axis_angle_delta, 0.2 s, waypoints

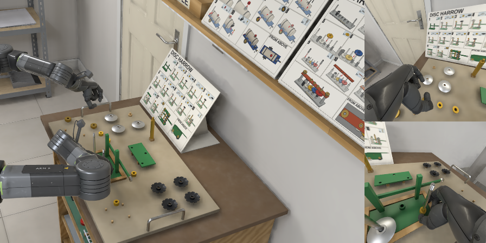R 481 -55 44, 30 29 -91, 71 -71 1, 13, tips 15 27 124, 15 67 125, 6 43 69, -10 41 59, -22 41 54. L 563 237 141, 30 -30 -91, -71 -71 0, 17, tips 17 -24 106, 17 -69 107, 6 -44 74, -10 -40 66, -21 -39 60. Base. Camera 64 -1255 1157, 43 71 -56, 88 -46 9

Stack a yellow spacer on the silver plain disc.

right position: 0.0 0.0 0.3; rotation: 0.02 0.55 -0.83 0.6; gripper: 1.3; thumb: 0.0 0.0 0.0; index: 0.0 -0.2 0.0; middle: 0.0 -0.1 0.2; ring: 0.0 -0.1 0.4; little: 0.1 -0.2 0.4
left position: 0.1 0.0 0.0; thumb: 0.0 0.0 0.1; index: -0.1 0.0 0.0; middle: 0.0 0.0 0.0; ring: 0.0 0.0 -0.1; little: 0.0 0.0 0.0
base: 0.0 0.0 0.0
